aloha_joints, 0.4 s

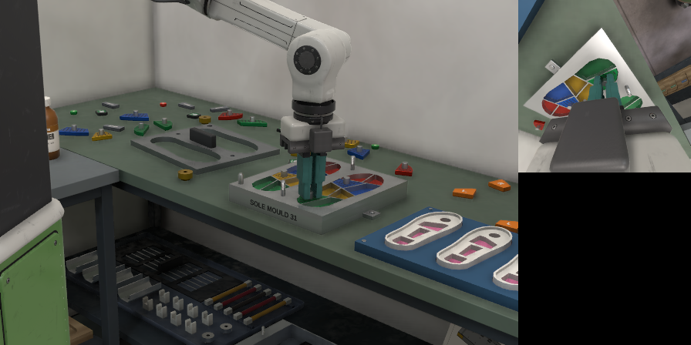R joints -19 66 120 107 -57 -72 46, 570 -219 47, 0 1 -100, -56 83 0, 10. Torso joints 467. Base. Camera -705 -481 531, 91 25 -33, 27 -96 1
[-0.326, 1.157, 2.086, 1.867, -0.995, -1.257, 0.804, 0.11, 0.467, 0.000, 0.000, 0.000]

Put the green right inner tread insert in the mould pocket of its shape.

[-0.326, 1.157, 2.086, 1.867, -0.995, -1.257, 0.804, 0.27, 0.467, 0.000, 0.000, 0.000]
